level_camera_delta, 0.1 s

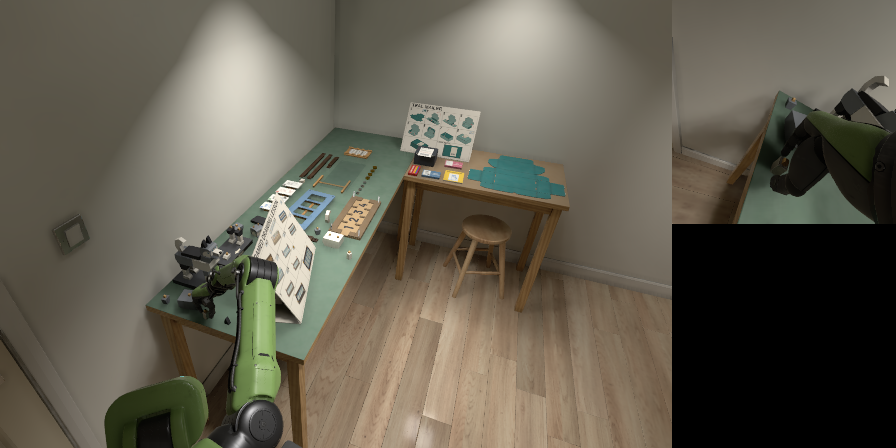R -424 1046 975, -1 100 -2, -85 0 53, 19, tips 15 23 124, 15 71 125, 6 44 74, -10 40 66. Base. Camera 1072, 1 57 82, 100 -2 0

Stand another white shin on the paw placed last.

R500500500500500500493t500505500i500496500m500500500r500500500 B500500500
